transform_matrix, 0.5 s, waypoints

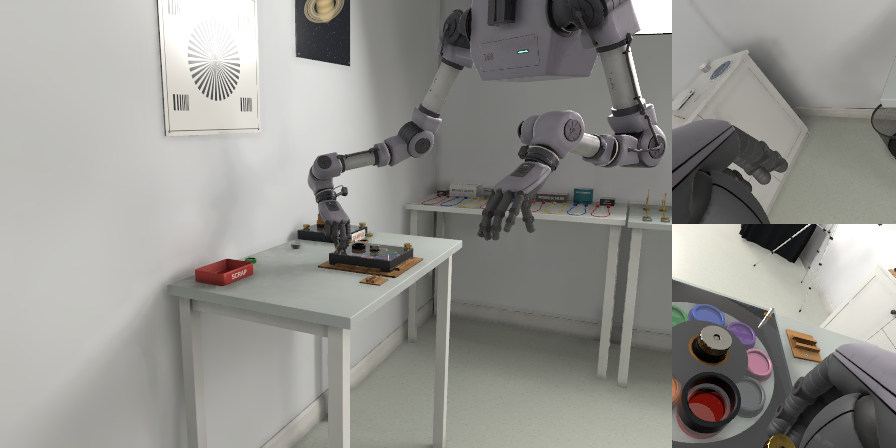R 371 -359 58, -1 -2 -100, -1 100 -2, 16, tips 14 32 124, 22 62 125, 5 63 125, -12 41 57, -27 38 53. L 310 280 215, 0 0 -100, -100 0 0, 96, tips 15 12 123, 26 -105 124, 5 -107 125, -16 -106 122, -40 -102 103. Base. Camera 1091 1107 434, -43 -88 -19, -90 44 0
right matrix: -1.000 -0.014 -0.009 0.371 -0.014 1.000 -0.019 -0.359 0.010 -0.018 -1.000 0.058; gripper: 0.016; thumb: 0.014 0.032 0.124; index: 0.022 0.062 0.125; middle: 0.005 0.063 0.125; ring: -0.012 0.041 0.057; little: -0.027 0.038 0.053
left matrix: 0.000 -1.000 0.000 0.310 -1.000 0.000 -0.002 0.280 0.002 0.000 -1.000 0.215; gripper: 0.096; thumb: 0.015 0.012 0.123; index: 0.026 -0.105 0.124; middle: 0.005 -0.107 0.125; ring: -0.016 -0.106 0.122; little: -0.040 -0.102 0.103
base: 0.000 0.000 0.000

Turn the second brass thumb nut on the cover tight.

right matrix: -0.418 0.908 -0.001 0.373 0.908 0.418 -0.002 -0.356 -0.001 -0.001 -1.000 0.058; gripper: 0.001; thumb: 0.015 0.044 0.121; index: 0.022 0.056 0.123; middle: 0.005 0.057 0.122; ring: -0.012 0.043 0.055; little: -0.027 0.040 0.051
left matrix: 0.000 -1.000 0.000 0.310 -1.000 0.000 0.000 0.280 0.000 0.000 -1.000 0.215
